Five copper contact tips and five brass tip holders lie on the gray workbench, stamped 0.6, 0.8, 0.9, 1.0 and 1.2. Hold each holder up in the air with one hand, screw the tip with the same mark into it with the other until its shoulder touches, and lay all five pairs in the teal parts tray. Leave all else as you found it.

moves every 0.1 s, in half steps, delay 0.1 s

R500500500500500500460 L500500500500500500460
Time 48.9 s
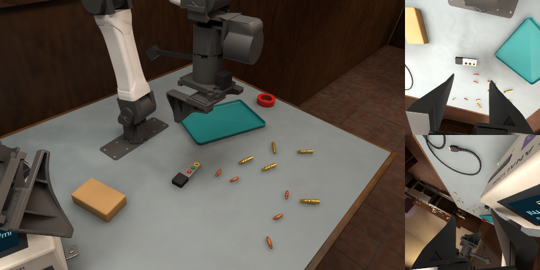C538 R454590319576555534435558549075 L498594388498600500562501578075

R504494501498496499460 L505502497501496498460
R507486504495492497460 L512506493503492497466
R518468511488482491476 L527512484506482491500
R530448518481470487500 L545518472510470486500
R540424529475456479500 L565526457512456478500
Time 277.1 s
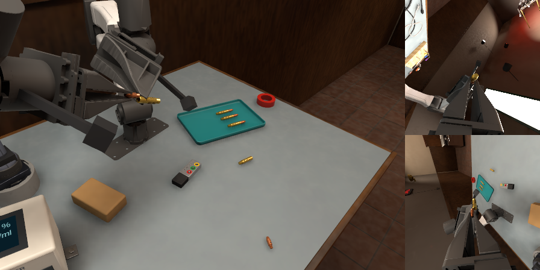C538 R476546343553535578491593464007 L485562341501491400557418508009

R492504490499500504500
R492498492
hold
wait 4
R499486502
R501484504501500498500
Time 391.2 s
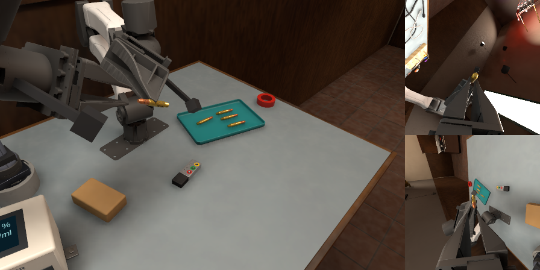C538 R475545343557540572486591460020 L490564343505492400560421510009

L582560542512454549500
R492498492 L590566553510448554500
L585566562508444556500
L579562570507442553500
L573560577505440553500
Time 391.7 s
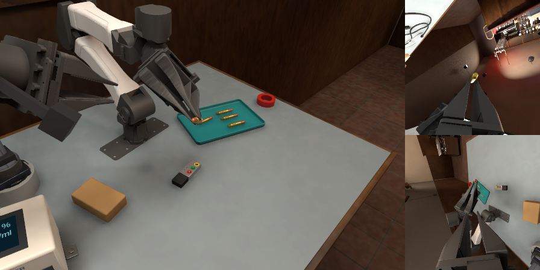C538 R472543340558540571485591460020 L507578353538509408579445527009

L567558582501438550500
L560560586500436548500
L549560589498434547500
L538556593497432545500
L528552596495430542500
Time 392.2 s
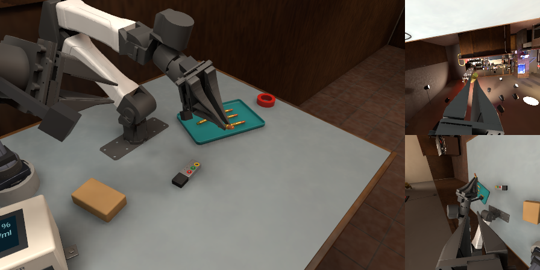C538 R472543340558540571485591460020 L521593370568533434574474563009

L521550599496430540500
L513548599496428538500
L507544599495428534500
L498540601496426532500
L489538603496424530500
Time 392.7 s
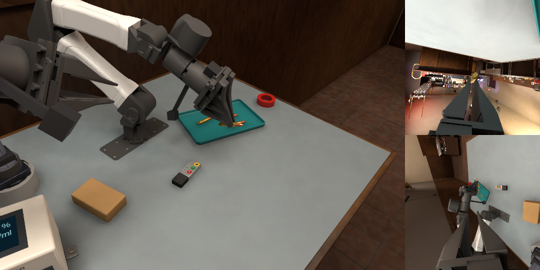C538 R472543340558540571485591460020 L524605391579555473536495593009

L479534602495424528500
L472528600498424524500
L466526597498424522500
L464528590501428519500
L463536577500436515500
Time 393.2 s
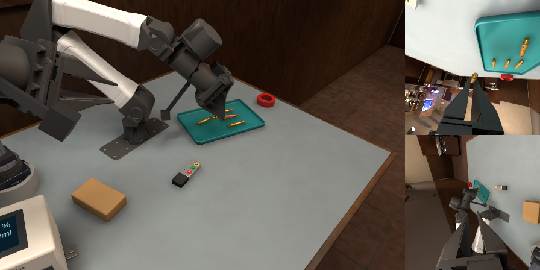C538 R472543340558540571485591460020 L519613413568572514480499598009

L473552557501454511500
L481566534500474506500
L487564517501488502500
L492550508
L497536503
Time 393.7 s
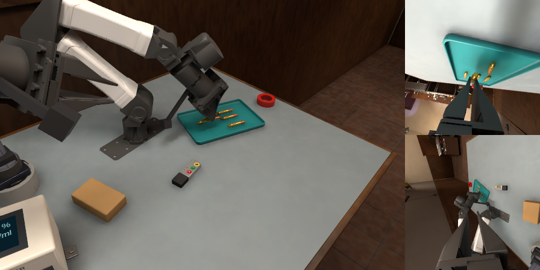C538 R472543340558540571485591460020 L513625424554577534451496587009

L499528502
L498522501
L498518499
L500512500
hold
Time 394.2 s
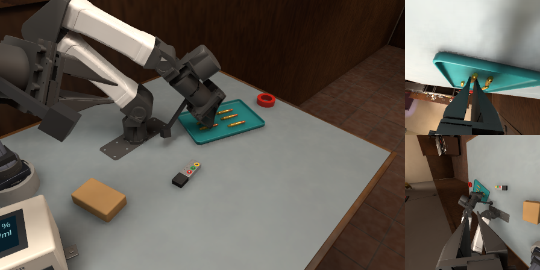C538 R472543340558540571485591460020 L513630424555576535450496587009

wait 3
L490506499
L490504499501500504513
L490502499
hold
hold
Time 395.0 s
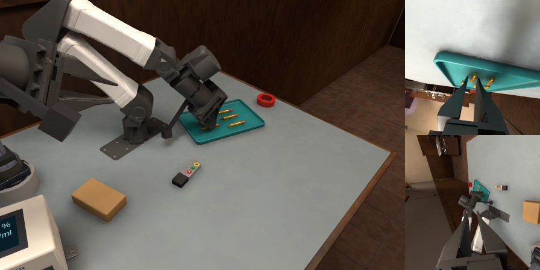C538 R472543340558540571485591460020 L513630424555576535450496587022

L493500502
L496492501
L498480499499500502500
L504458499
L510436494499504498500
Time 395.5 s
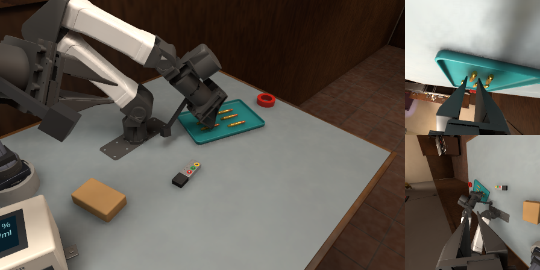C538 R472543340558540571485591460020 L513629424554577535450496587022

L517426482498514499500
L524426463499526502500
L531432436498546506500
L536440412499562510500
L534448393499572512500
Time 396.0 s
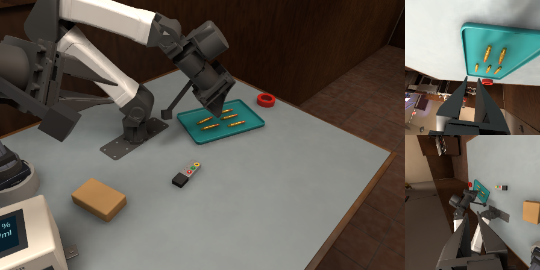C538 R472543340558540571485591460020 L517614416558578523468496595022

L527456383501576513500
L520460377501576513500
L514464376501576511500
L508470384499568510500
L499476401500558508500
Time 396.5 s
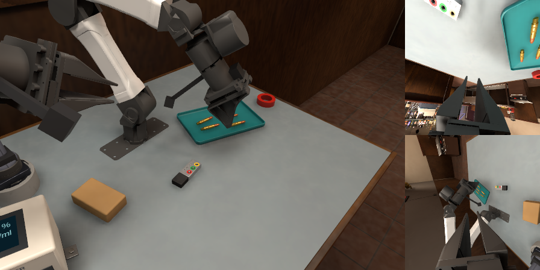C538 R472543340558540571485591460020 L523605391555583491524495597022

L497482427500542506500
L496488451501528502500
L497492472499516502500
hold
L500498494
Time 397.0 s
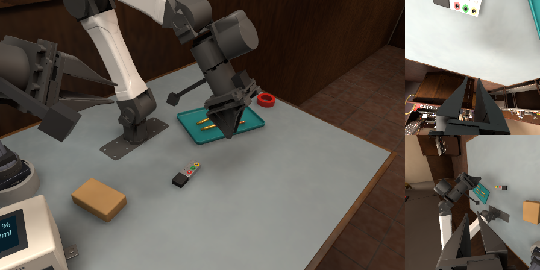C538 R472543340558540571485591460020 L522602379548584477548496588022

hold
hold
hold
hold
hold
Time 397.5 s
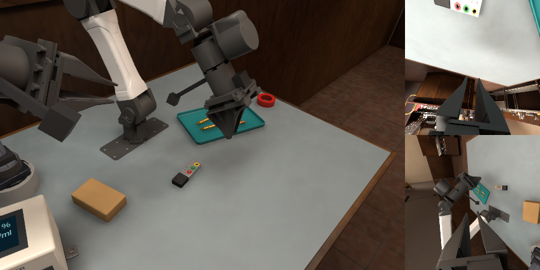C538 R472543340558540571485591460020 L522602379548585477548497588022

hold
hold
hold
hold
hold
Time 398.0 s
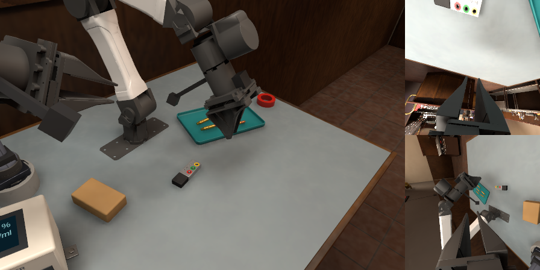C538 R472543340558540571485591460020 L522602379548585477548497588022

done
